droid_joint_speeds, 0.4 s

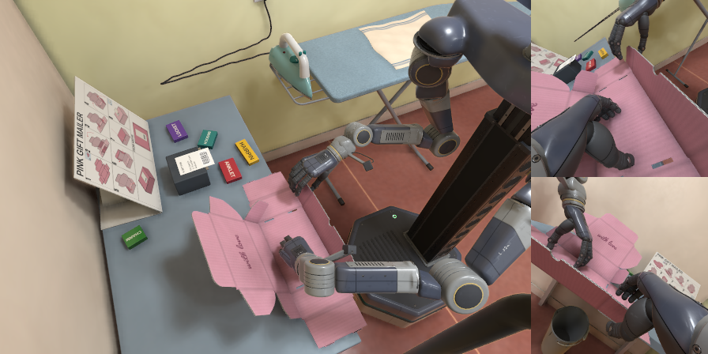R joints 43 -21 -34 119 21 -41 -33, 463 -157 47, 50 10 -86, 86 11 51, 49, tips 15 14 125, 21 79 125, 4 79 125, -12 79 122, -27 81 109. L joints 13 58 -51 47 78 -81 -63, 559 34 17, -13 -3 -99, -8 100 -2, 78, tips 11 -1 124, 21 -94 126, 3 -94 124, -12 -95 122, -27 -94 107. Torso joints 543. Base. Camera 773 357 954, -20 -55 -81, -92 38 -3

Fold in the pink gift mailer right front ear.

[0.05, 0.48, 0.08, -0.25, 0.29, -0.33, 0.14, 0.51, 0.000, 0.000, 0.000, -0.001, 0.000, 0.000, 0.000, -0.004, 0.000, 0.000, 0.000, 0.000, 0.000, 0.000, 0.000, 0.00, 0.00, 0.00, 0.00, 0.00, 0.00, 0.00, 0.18, 0.000, 0.000, 0.000, 0.000, 0.000, 0.000, 0.000, 0.000, 0.000, 0.000, 0.000, 0.000, 0.000, 0.000, 0.000, 0.000, 0.000, 0.000, 0.000]
